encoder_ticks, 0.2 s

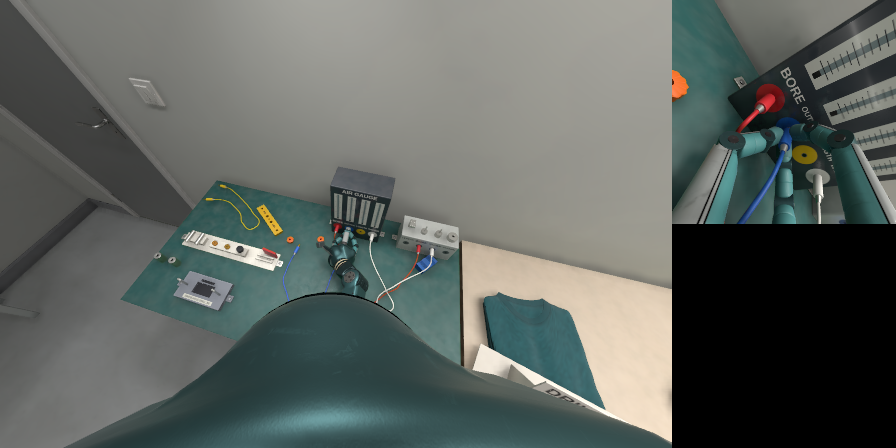R joints 18 -6 89 55 -43 6, 545 -84 853, 93 -29 -22, -15 -86 49, 5, tips 0 -9 150, 14 8 149, -7 4 149. Torso joints 716. Base. Camera 99 -5 1598, 55 -4 -83, -7 -100 0
2253,1978,3056,2678,1553,2115,5,0,-9,150,14,8,149,-7,4,149,716,0,0,2048

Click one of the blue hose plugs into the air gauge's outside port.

2261,1996,3029,2696,1550,2089,25,0,16,132,-17,-10,124,23,-13,122,716,0,0,2048
